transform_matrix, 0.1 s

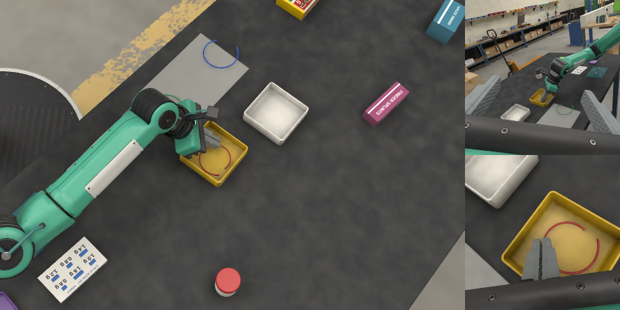R 650 -220 19, 60 8 -79, 14 -99 0, 1. L 572 195 347, 2 -100 -7, -92 0 -39, 110. Camera 575 -796 1235, 9 41 -91, 100 1 10
right matrix: 0.786 0.137 0.603 0.650 0.108 -0.991 0.084 -0.220 0.609 -0.001 -0.793 0.019; gripper: 0.001
left matrix: -0.392 -0.919 0.025 0.572 -0.074 0.005 -0.997 0.195 0.917 -0.393 -0.070 0.347; gripper: 0.110

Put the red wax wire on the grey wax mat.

right matrix: 0.790 0.137 0.598 0.649 0.108 -0.991 0.084 -0.220 0.604 -0.002 -0.797 0.022
left matrix: -0.393 -0.919 0.025 0.572 -0.074 0.005 -0.997 0.195 0.917 -0.394 -0.070 0.347
